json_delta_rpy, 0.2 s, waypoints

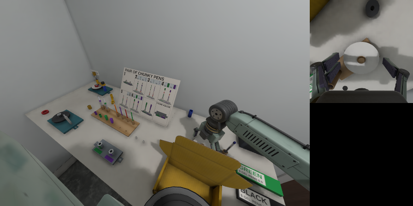R 588 -46 834, 0 0 -100, 60 80 0, 110. Base. Camera 231 41 1345, 67 37 -64, 48 -88 0

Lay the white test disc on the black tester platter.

{"arm": {"position": {"x": -0.1, "y": 0.2, "z": -1.7}, "rotation": {"roll": 0.0, "pitch": -0.2, "yaw": 0.8}}, "base": {"forward": 0.2, "left": 0.6, "turn_left": 0.0}}
